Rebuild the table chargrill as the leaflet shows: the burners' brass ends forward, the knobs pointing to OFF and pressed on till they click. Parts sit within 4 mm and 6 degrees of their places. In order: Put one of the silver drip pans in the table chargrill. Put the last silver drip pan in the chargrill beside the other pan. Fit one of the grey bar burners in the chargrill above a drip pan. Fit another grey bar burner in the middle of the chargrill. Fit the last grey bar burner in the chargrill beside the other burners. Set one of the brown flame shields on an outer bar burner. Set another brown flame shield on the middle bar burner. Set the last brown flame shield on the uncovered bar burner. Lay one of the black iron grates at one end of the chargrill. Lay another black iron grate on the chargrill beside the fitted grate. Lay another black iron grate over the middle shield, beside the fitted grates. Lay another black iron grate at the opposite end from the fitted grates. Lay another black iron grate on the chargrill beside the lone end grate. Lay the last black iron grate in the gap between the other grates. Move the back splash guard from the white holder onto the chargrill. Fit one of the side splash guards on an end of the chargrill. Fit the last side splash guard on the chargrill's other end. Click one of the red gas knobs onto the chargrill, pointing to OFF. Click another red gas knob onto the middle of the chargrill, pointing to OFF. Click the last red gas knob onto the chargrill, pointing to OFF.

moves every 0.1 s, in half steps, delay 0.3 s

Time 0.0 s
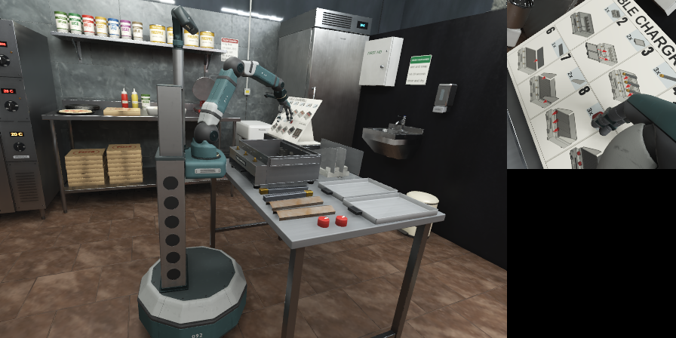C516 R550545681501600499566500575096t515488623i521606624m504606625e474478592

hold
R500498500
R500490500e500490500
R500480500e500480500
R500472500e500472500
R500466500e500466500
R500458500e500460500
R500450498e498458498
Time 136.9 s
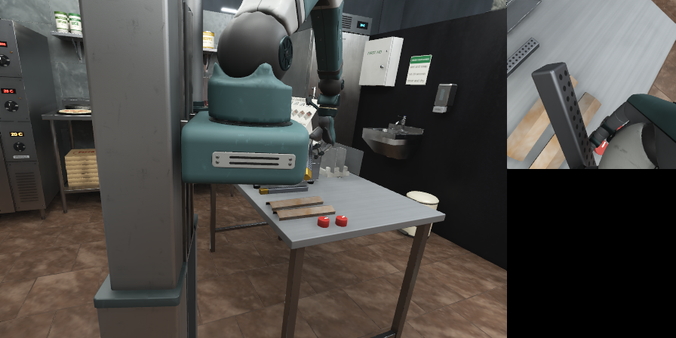C516 R550551476438576482576564512008t516530624i517563626m507545563e530431422

R503494470483532504500
R503492470481532504500
R501492470482532502500
R501492472482532502500
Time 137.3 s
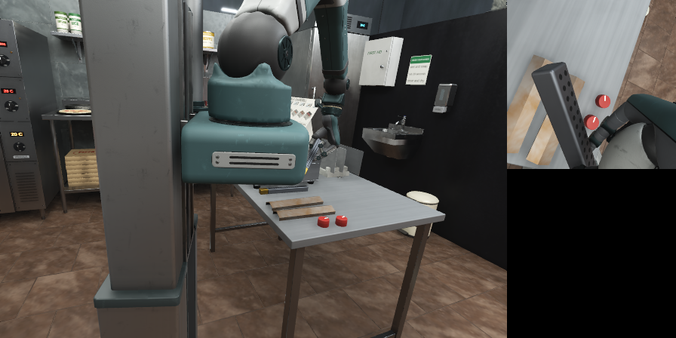C516 R551550470432572489573567485008t516530624i517563626m507545563e532431421

R501492472482530502500
R501492472480530502500
R501492470480532500500
R501494472480530500500
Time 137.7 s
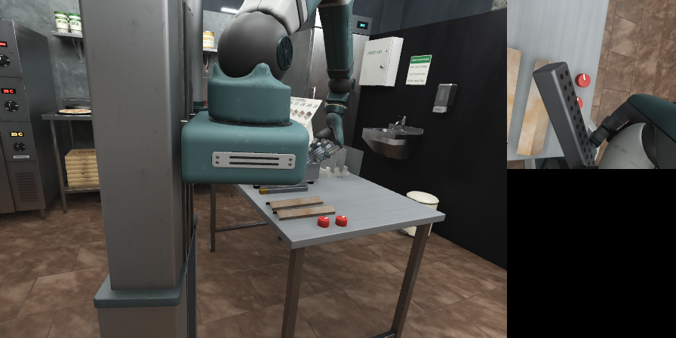C516 R551548463429570497565564459008t516530624i517563626m507545563e533430419

R501494474480528500500
R501494476482524500500
R500494482486518498500
R499494488492512499500
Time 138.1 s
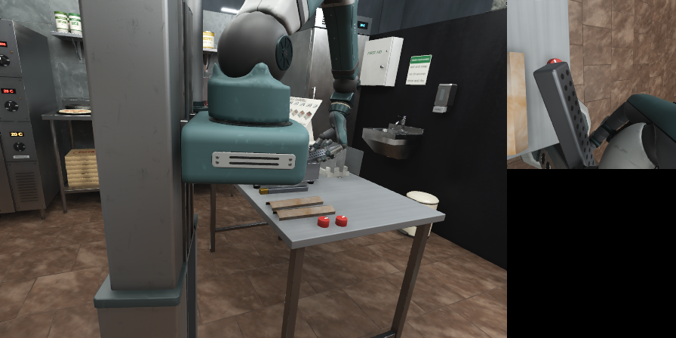C516 R552547457429570503553556436008t516530624i517563626m507545563e535431418

R499496494496506500500
hold
hold
hold
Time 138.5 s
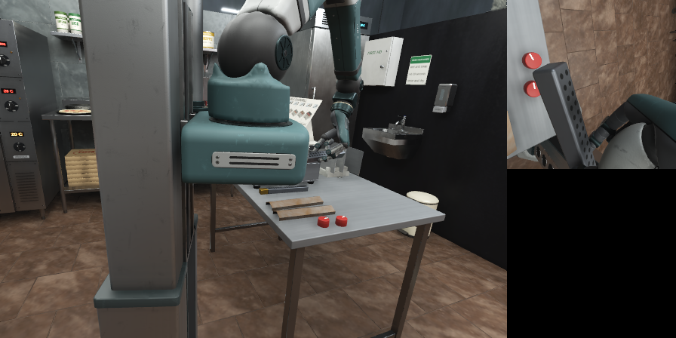C516 R552546454430571505545550426008t517530624i517563626m507545563e536431418

B498500502
B492500509
B483500521
R494498501 B474499533
B466499543
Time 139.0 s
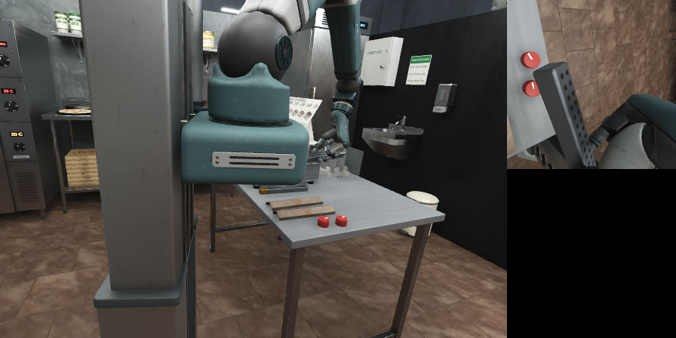C516 R552546454430571505545549426008t517530624i517563626m507545563e536431418

B459498552
R496498500500500500500 B452497560
B446497567
B442496571
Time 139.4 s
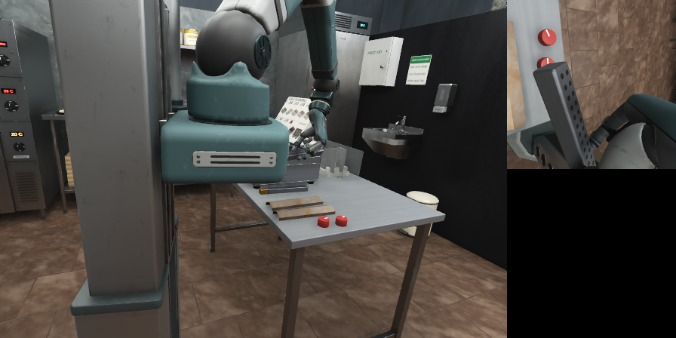C516 R533546459430571499552549430008t517530624i517563626m507545563e520431421

B440496576
B438496577
B437495578
R498496498 B439495577
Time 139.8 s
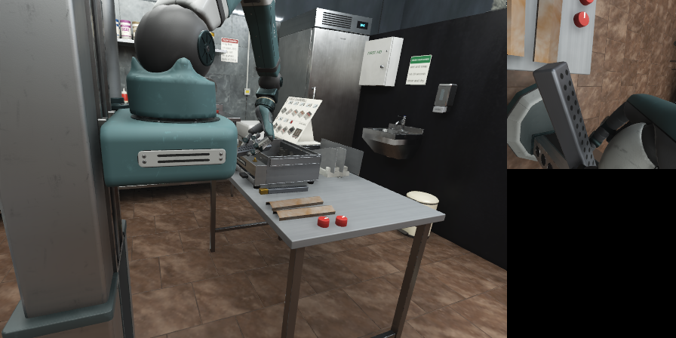C516 R490546462432571484565549442008t517530624i517563626m507545563e486431423

B441496573
B444496568
B449497563
B455497556
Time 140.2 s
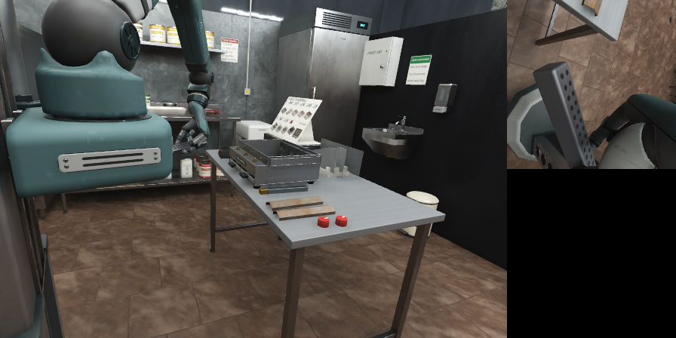C516 R440546456437571469577549459008t517530624i517563626m507545563e445431417

B462498547
R506500503 B469498537
B478499527
R506498501 B487499515
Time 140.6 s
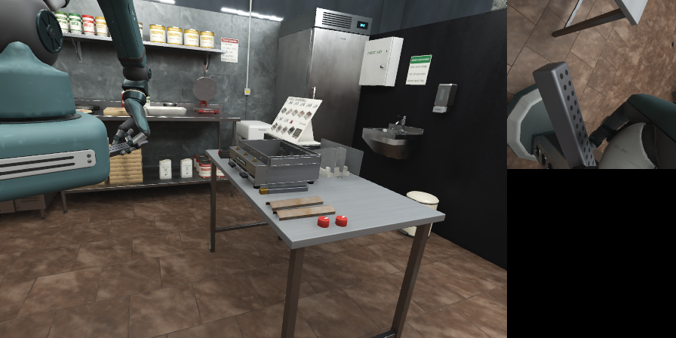C516 R401546441445572457583549474008t517530624i517563626m507545563e414431404

R508498503
hold
hold
hold
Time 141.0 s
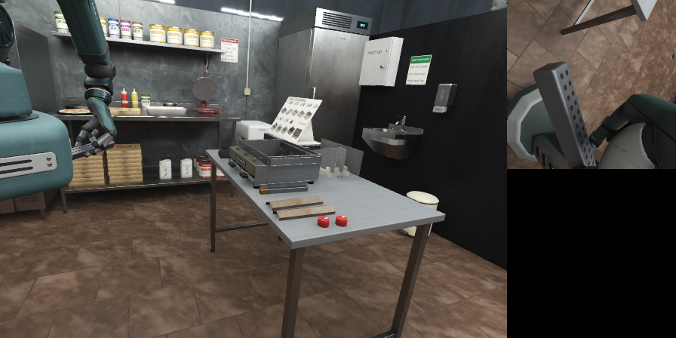C516 R385546432448572453585549481008t517530624i517563626m507545563e401431396

hold
hold
R502500500
hold
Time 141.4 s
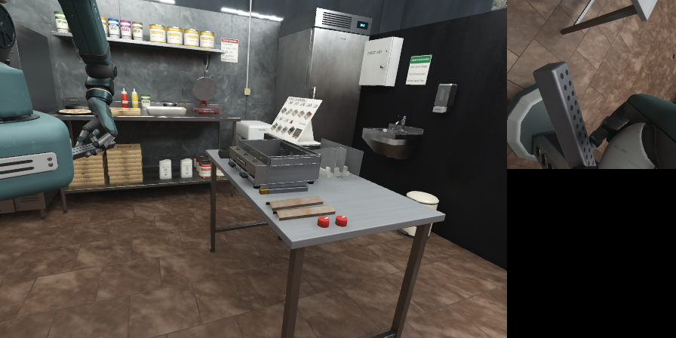C516 R386546432448571453585549481008t517530624i517563626m507545563e401431396

hold
B500500500
B503500504
B509500512
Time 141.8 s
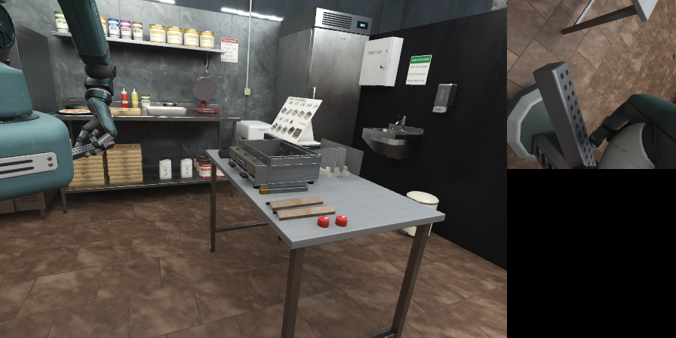C516 R385546432448571453585549481008t517530624i517563626m507545563e401431396

B518500525
B527501539
R500500502 B535502552
B542503560
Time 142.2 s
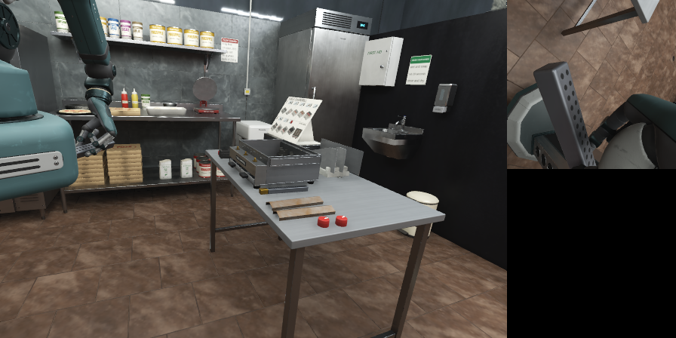C516 R385546434449571452585549483008t517530624i517563626m507545563e401431397

B548503567
B553504573
R500498500 B557505579
B559505580
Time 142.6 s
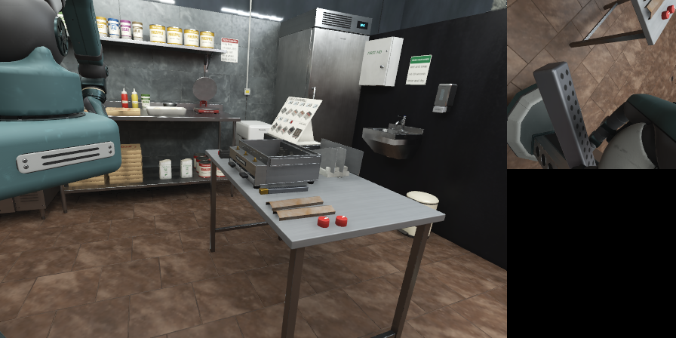C516 R377546443457571445587549495008t517530624i517563626m507545563e399431408

B560505580
B560506579
B559506578
B555505571
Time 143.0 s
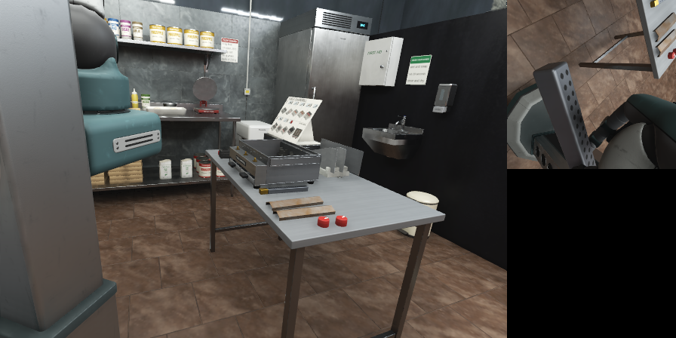C516 R363546454470571437586549515008t517530624i517563626m507545563e393431425

B550504563
B545504557
B539503549
B531502538
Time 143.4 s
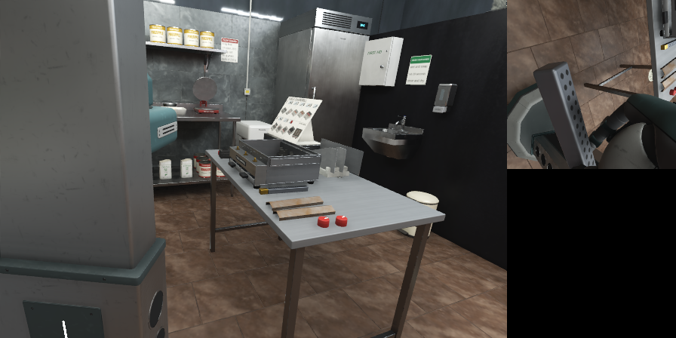C516 R347546462486571431580549535008t517530624i517563626m507545563e382431440

R502498500 B523502527
B515502517
R502498500 B506501507
hold
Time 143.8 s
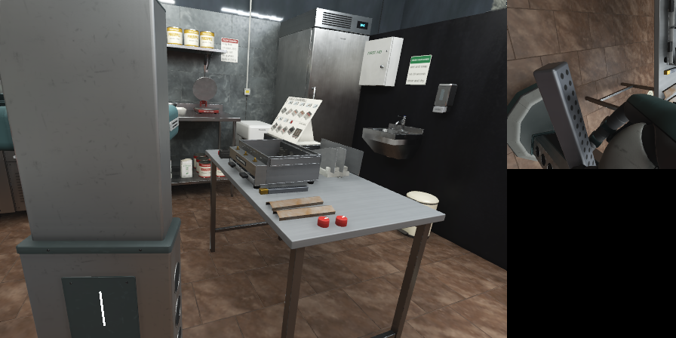C516 R336546466496571430574549546008t517530624i517563626m507545563e373431450

hold
hold
hold
hold
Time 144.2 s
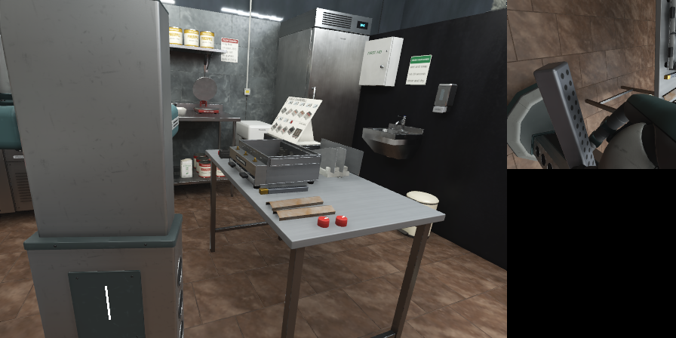C516 R335546467497571430573549547008t517530624i517563626m507545563e371431452

hold
hold
hold
B500500499
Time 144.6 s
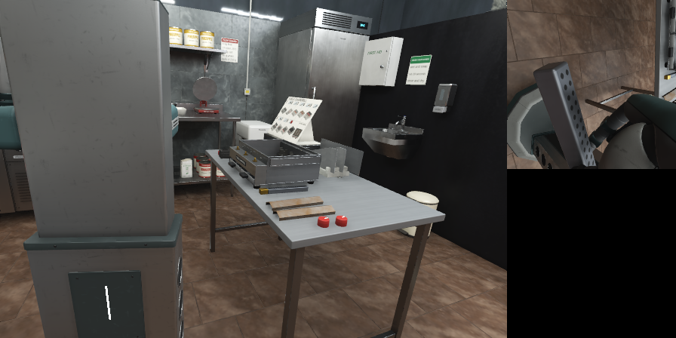C516 R334546466497571430573549547008t517530624i517563626m507545563e371431452

B503500495
B510500488
B517500478
R501500506 B524499467
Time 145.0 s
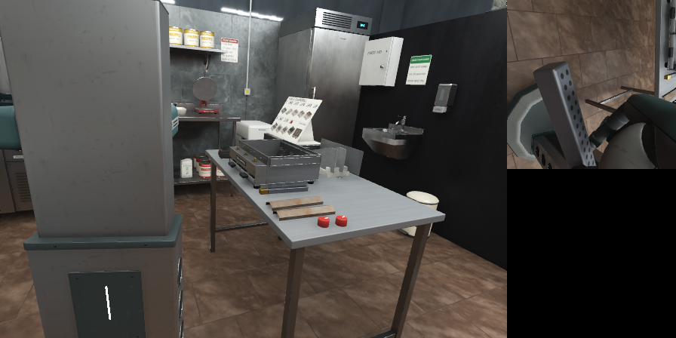C516 R334546466497571430573549547008t517530624i517563626m507545563e371431452

B530499457
B536498449
B542497441
R504498504 B548496436
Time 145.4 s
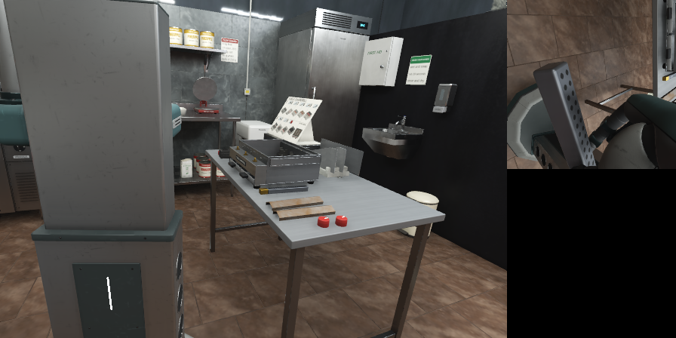C516 R338546480493571430576549543008t517530624i517563626m507545563e373431461

B552496432
B556495428
B560495423
B563494421
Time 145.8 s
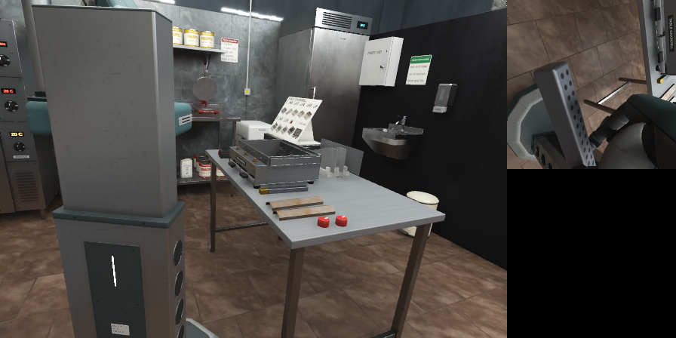C516 R351546513481571432582549529008t517530624i517563626m507545563e382431486

B566494419
B567494418
B567494419
R502498498 B568493418
